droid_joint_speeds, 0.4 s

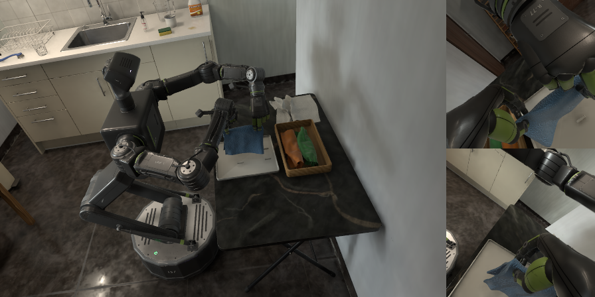R joints 95 32 -78 102 109 -68 -20, 417 -7 170, 0 1 -100, 0 100 1, 9, tips 15 37 123, 23 61 125, 6 61 125, -10 43 56, -22 42 51. L joints 96 17 -80 63 115 -76 -44, 548 -1 169, 0 1 -100, -1 100 1, 6, tips 17 -38 123, 24 -59 125, 6 -59 124, -10 -42 56, -22 -42 51. Torso joints 256. Base. Camera 527 -1086 1029, -10 74 -66, 99 0 -15

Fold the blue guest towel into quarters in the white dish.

[0.00, 0.00, 0.00, 0.00, 0.00, 0.00, 0.00, 1.00, 0.000, 0.000, 0.000, 0.000, 0.000, 0.000, 0.000, 0.000, 0.000, 0.000, 0.000, 0.000, 0.000, 0.000, 0.000, 0.00, 0.00, 0.00, 0.01, 0.00, 0.00, 0.01, 1.00, 0.000, 0.000, 0.000, 0.000, 0.000, 0.000, 0.000, 0.000, 0.000, 0.000, 0.000, 0.000, 0.000, 0.000, 0.000, 0.000, 0.000, 0.000, 0.000]
